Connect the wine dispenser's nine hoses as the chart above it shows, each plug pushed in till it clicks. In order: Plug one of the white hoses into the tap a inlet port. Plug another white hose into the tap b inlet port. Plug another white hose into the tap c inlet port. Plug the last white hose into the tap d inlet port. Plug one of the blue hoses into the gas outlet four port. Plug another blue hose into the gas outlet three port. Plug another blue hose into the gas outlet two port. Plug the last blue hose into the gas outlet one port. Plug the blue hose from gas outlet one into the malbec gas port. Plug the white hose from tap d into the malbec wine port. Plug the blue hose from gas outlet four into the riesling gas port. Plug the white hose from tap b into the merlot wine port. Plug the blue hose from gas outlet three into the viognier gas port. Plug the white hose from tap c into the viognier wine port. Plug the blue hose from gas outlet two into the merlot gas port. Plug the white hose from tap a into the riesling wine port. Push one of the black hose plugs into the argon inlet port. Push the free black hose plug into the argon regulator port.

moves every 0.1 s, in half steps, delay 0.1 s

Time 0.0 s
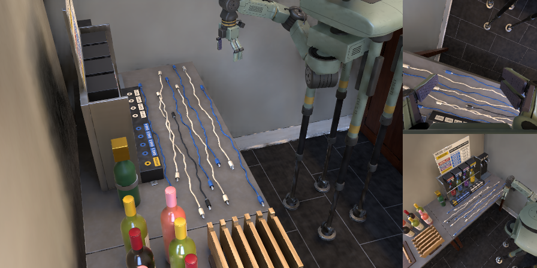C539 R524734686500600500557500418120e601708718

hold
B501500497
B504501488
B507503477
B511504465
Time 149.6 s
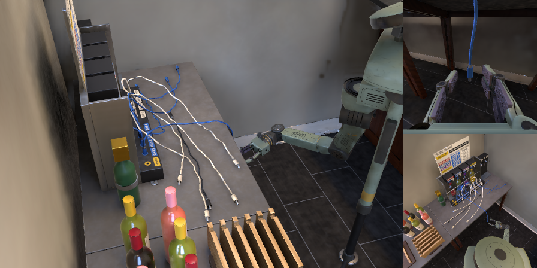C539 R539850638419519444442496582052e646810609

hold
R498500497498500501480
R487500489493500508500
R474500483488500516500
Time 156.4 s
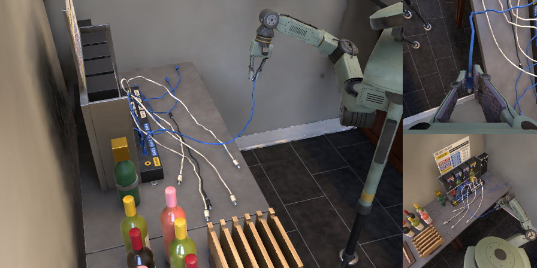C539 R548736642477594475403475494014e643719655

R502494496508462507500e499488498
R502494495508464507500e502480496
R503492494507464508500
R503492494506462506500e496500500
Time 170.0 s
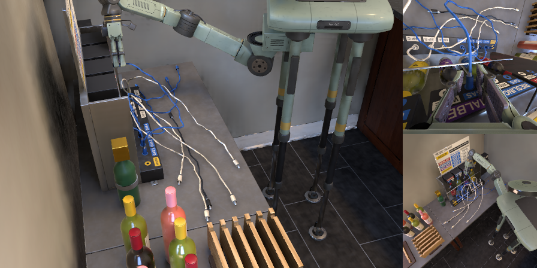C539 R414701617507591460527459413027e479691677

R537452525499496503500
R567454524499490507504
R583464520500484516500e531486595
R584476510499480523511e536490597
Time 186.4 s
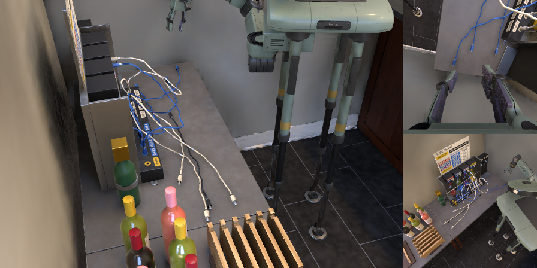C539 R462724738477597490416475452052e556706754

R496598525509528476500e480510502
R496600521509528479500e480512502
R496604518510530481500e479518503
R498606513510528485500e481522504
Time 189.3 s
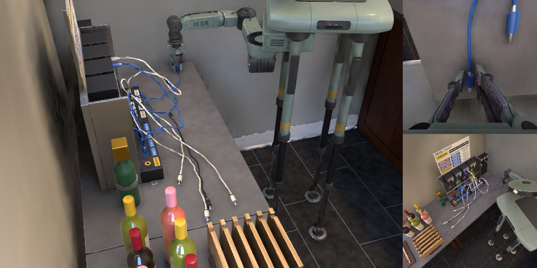C539 R460781745499600504401500483021e550723757

R500500500500500500479
hold
hold
hold
hold
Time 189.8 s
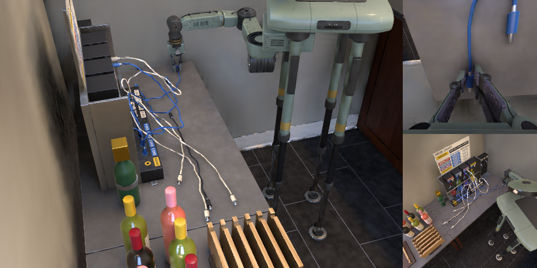C539 R460781745499600504401500483015e550723757

hold
hold
hold
hold
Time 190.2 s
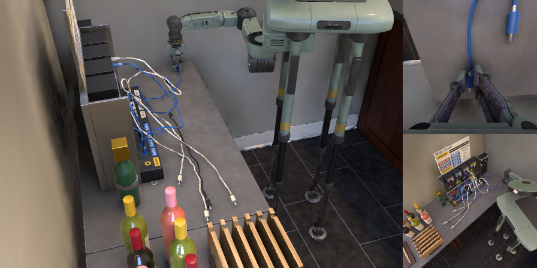C539 R460781745499600504401500483014e550723757

hold
R501476497
R502448495
R501422490498490501500
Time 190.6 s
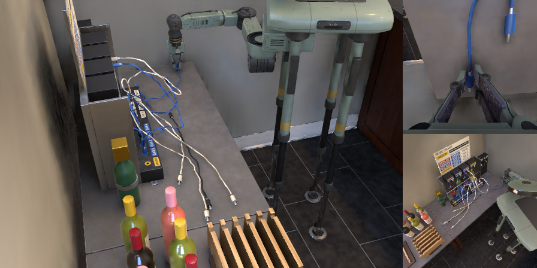C539 R460778744499600504401500483014e550722757

R502406487497482502500e503456494
R502394483495478503500e502452492
R503394477496476505500e502458492
R502396471494476510500e505466493
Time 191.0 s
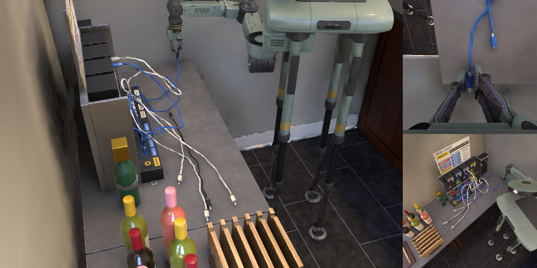C539 R461758741497600502404497471014e551714756

R501396465492474514500e510472494
R501400461492476518500e511480496
R500400456493476520500e511482496
R500404452493476520500e507484496
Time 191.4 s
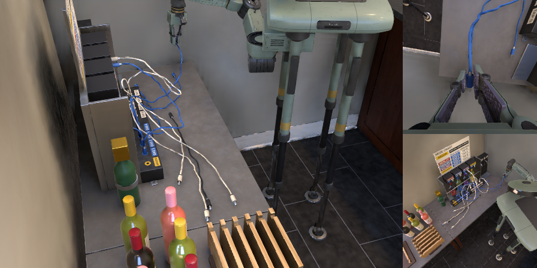C539 R461735733485599496412485454014e553707754

R500404447494474522500e502482495
R501408444495476519500e494480494
R500410440495476516500e486478492
R499416434498476513500e476468486
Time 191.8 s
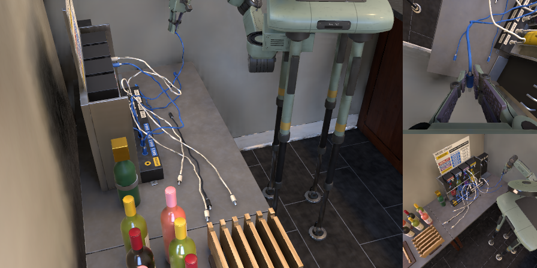C539 R462715722472595488425471440014e553703753

R498422428500476509500e470464483
R498430420501476506500e463460480
R498438411500474504500e459460477
R498448403500474504500e456464475
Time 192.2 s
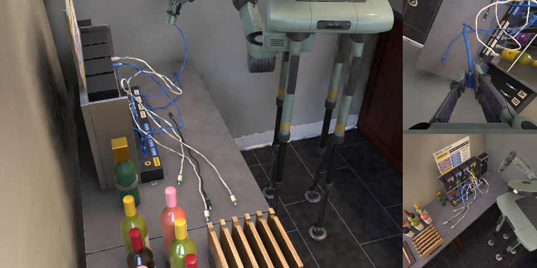C539 R461698706469593483440467427014e547696749

R497460401500476504500e456470475
R498470395500476504500e455472473
R497480394500476504500e454474471
R495490390501476506500e451478470
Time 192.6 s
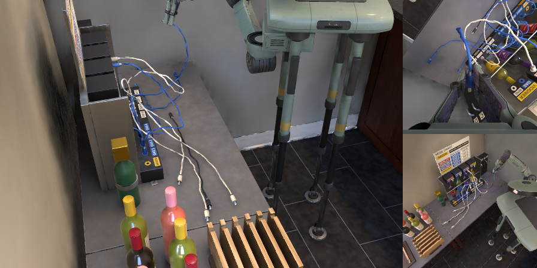C539 R461690681470593478457466416014e535687742

R495498390500476504500e446484471
R497504389500474504500e425502469
R496506392500474504500e422506464
R494506393500476504500e418506457
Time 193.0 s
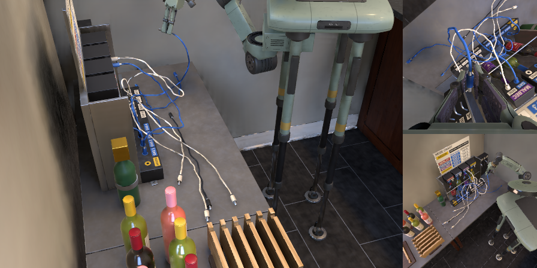C539 R460690658471592474474466410014e521685735

R496504392501476506500e416506449
R497504389501476506500e421502441
R494506393500476504500e421508434
R495506390500476504500e427506429
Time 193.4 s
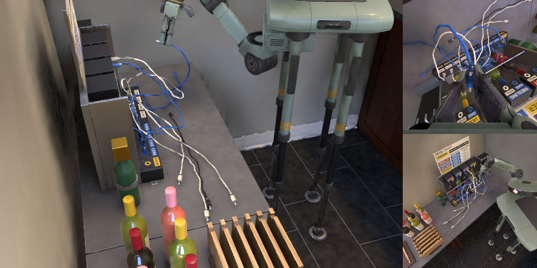C539 R459691634473591470492467406014e503686722

R494506393500476504500e440500426
R495504390500476504500e434508416
R490506393501476502500e438510411
R477514396503474494500
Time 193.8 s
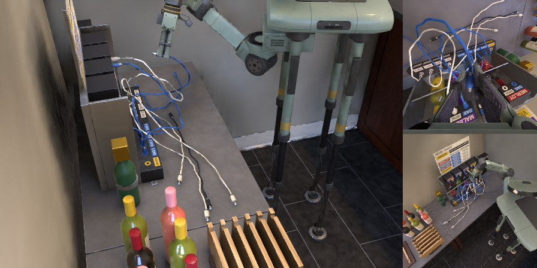C539 R457693611477591467510468406014e489687704

R461518407505476485500
R441524428504476479500
R421530450505478476500
R410530466504482482500
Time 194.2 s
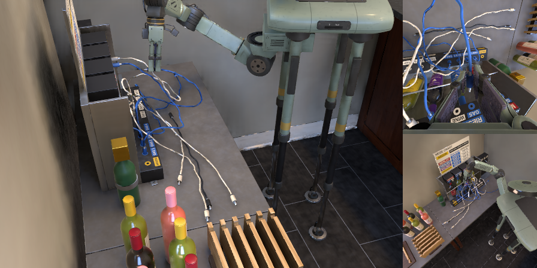C539 R448697596494594468521470407014e482688687

R409524473501488490500e485508417
R423512482e494500432
R442504487500500500500e502494446
R468500495
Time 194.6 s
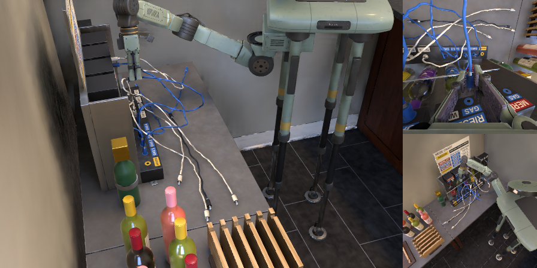C539 R431701590504595469526469409014e478691669

hold
hold
hold
hold
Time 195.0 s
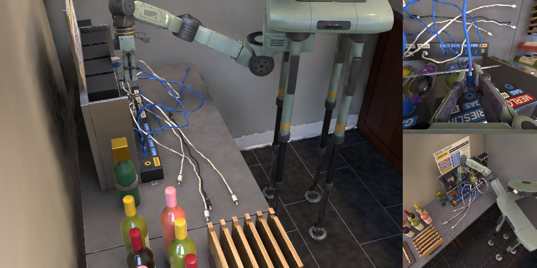C539 R428701590503595469526469408014e478691665

hold
hold
hold
hold
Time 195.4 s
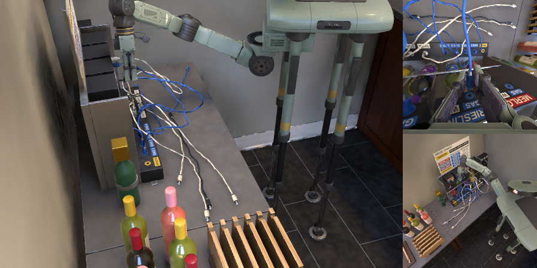C539 R428701590503595469526469408014e478691665

hold
hold
hold
hold
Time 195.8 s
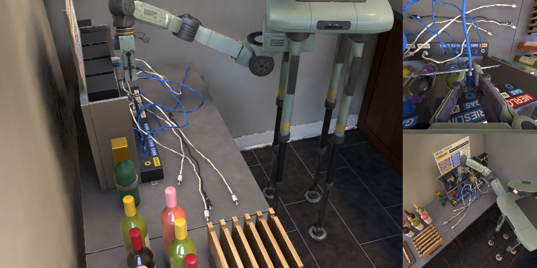C539 R428701590503595469525469408014e478691665

hold
hold
R490500499500498500500
R482500496500496500500
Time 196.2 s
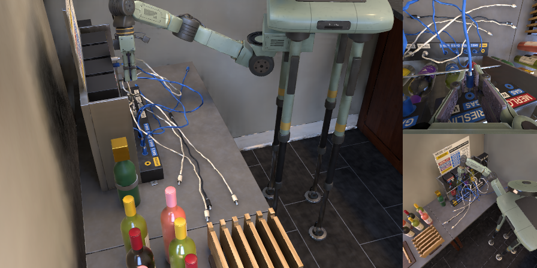C539 R428701590504595469526469408014e478691665

R478500494
R477498492
R475498493
R473500492499502503500
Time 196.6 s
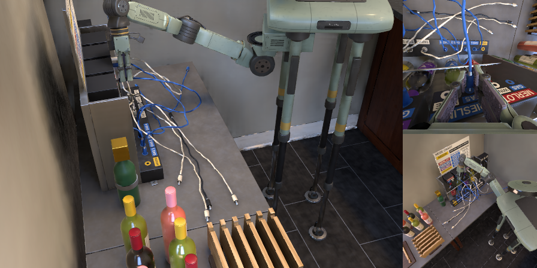C539 R424701589505595469527469409014e479690659

R462502489498504508500
R459502489496504514500
R460502490
R469502494
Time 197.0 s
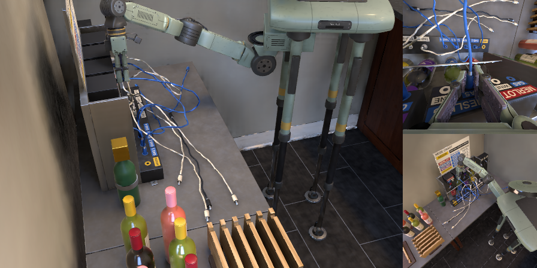C539 R421701588504595470528470409014e481690652

R487502498498504504500
R504502502497502499500
R506502503
hold
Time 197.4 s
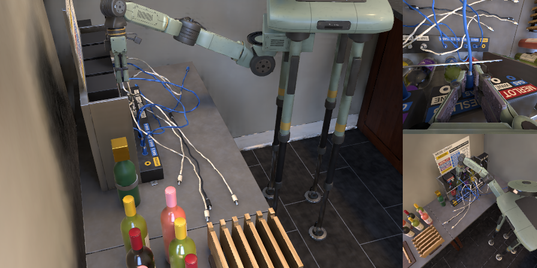C539 R421701588503595469527469409014e480690654

hold
R500498500500500500500 B500500500
hold
hold
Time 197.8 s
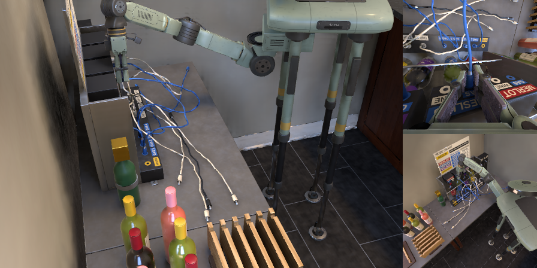C539 R421701588503595468527469409014e479690655

hold
R500500500
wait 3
R500500500500500500513
hold
hold
